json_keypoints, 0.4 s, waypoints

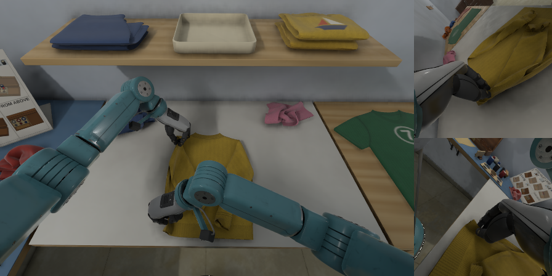R 309 103 26, 0 1 -100, 4 100 1, 0, tips 16 41 122, 21 55 125, 4 55 124. L 563 99 50, 0 8 -100, -3 100 8, 0, tips 15 -39 125, 22 -52 126, 6 -49 125. Base. Head 0 50. Camera 144 0 564, 65 0 -76, 0 -100 0
{"right": {"points": [308.8, 101.8, 146.2, 308.8, 93.1, 26.1, 309.6, 113.1, 26.3], "thumb": [15.9, 40.6, 122.2], "index": [20.5, 54.8, 124.5], "middle": [4.0, 54.5, 123.9]}, "left": {"points": [562.7, 89.0, 169.8, 562.2, 108.5, 51.0, 562.8, 88.6, 49.4], "thumb": [15.1, -39.3, 125.3], "index": [21.7, -52.0, 125.7], "middle": [5.7, -48.8, 125.3]}, "base": [0.0, 0.0, 0.000], "head": [-0.001, 0.867]}

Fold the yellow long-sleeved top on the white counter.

{"right": {"points": [309.4, 89.5, 160.7, 308.8, 86.4, 40.3, 309.5, 106.4, 41.4], "thumb": [17.1, 52.1, 117.9], "index": [20.4, 44.7, 120.5], "middle": [4.0, 50.5, 122.9]}, "left": {"points": [562.6, 77.0, 173.7, 562.0, 100.6, 55.6, 562.8, 80.7, 53.3], "thumb": [20.1, -79.2, 103.8], "index": [19.0, -27.6, 113.0], "middle": [4.8, -36.4, 118.2]}, "base": [0.6, -0.1, 0.000], "head": [-0.001, 0.864]}
